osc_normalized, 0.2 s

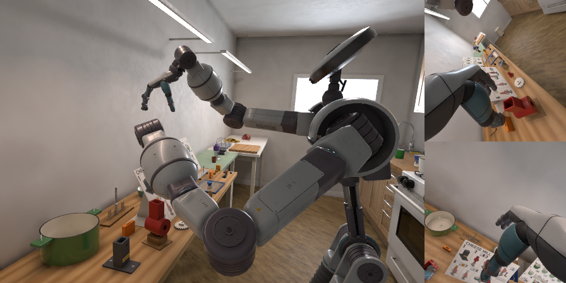R 777 -8 1401, 0 0 -100, 100 0 0, 119, tips 21 -14 152, 30 130 154, 6 130 155. L 679 174 1117, 30 -6 -95, 8 100 -3, 69, tips 21 -14 153, 30 -103 155, 6 -103 154. Base. Camera 217 1044 1453, 27 -95 -17, -96 -28 4

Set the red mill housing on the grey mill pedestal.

[0.000, 0.000, 0.000, 0.000, 0.000, 0.000, -1.00, 0.000, 0.000, 0.000, 0.000, 0.000, 0.000, 0.000, 0.000, 0.000, 0.038, -0.050, -0.178, 0.032, -0.029, -0.209, -0.19, 0.000, 0.000, 0.000, 0.000, 0.000, 0.000, 0.000, 0.000, 0.000, 0.000, 0.000, 0.000]
